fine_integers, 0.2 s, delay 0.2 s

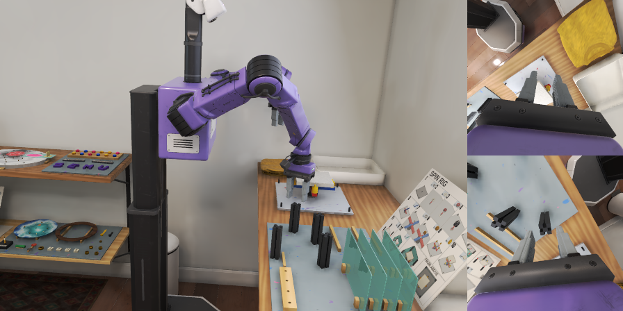R 440 -150 145, 0 0 -100, -87 50 0, 44. L 393 351 293, 0 0 -100, 71 70 0, 33. Base. Camera 255 -1446 666, -3 96 -29, 100 4 5
43961,-15006,14480,-15726,27178,-52,4424,39274,35135,29292,12150,28955,30,3332,0,0,0

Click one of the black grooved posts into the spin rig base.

43899,-15111,13598,-15502,27346,122,4424,39274,35074,29299,12153,28958,36,3332,2,-1,-2
